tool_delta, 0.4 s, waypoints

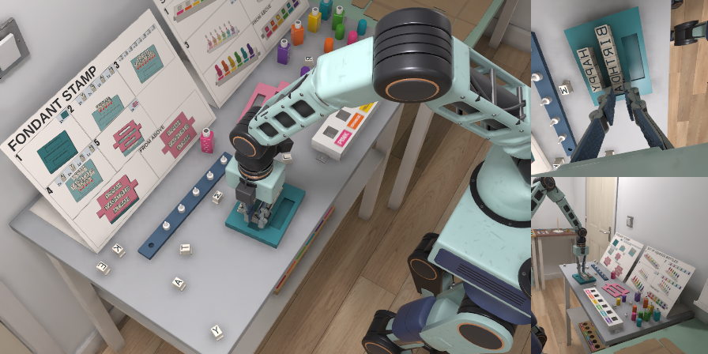R -19 1104 620, -1 100 0, 90 1 -44, 18. Base. Camera 1156, 0 84 54, 100 0 0

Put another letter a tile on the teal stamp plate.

R502500510500500501495 B500500500
